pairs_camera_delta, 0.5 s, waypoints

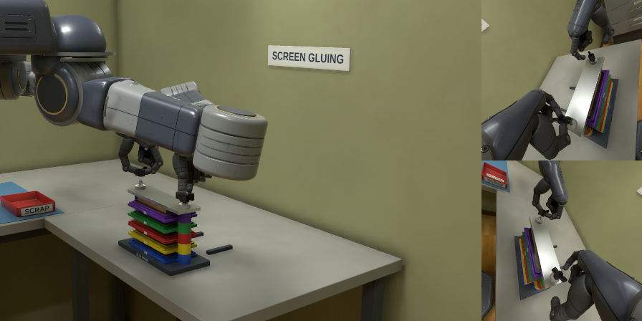R -115 72 1250, -2 98 20, 11 -20 97, 37, tips 15 12 115, 15 84 116, 6 43 70, -10 41 60, -22 40 55. L -235 36 1421, -2 98 20, -100 -3 2, 5, tips 18 -33 106, 18 -60 108, 7 -45 63, -10 -43 56, -22 -42 50. Base. Camera 500, 2 -98 -20

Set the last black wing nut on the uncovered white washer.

R: position x=-1 y=-6 z=-18 rotation rx=+0.7 ry=-16.9 rz=-3.6 grip=+6 thumb thumb_x=-1 thumb_y=-4 thumb_z=+4 index index_x=+0 index_y=+3 index_z=+3 middle middle_x=+0 middle_y=+0 middle_z=+4 ring ring_x=+0 ring_y=-1 ring_z=+6 little little_x=+0 little_y=+0 little_z=+5 | L: position x=+0 y=+0 z=+0 grip=-5 thumb thumb_x=+1 thumb_y=-8 thumb_z=-3 index index_x=+2 index_y=+9 index_z=-5 middle middle_x=+0 middle_y=+0 middle_z=+0 ring ring_x=+0 ring_y=+0 ring_z=+0 little little_x=+0 little_y=+0 little_z=+0 | base forward=+0 left=+0 turn_left=+0.0
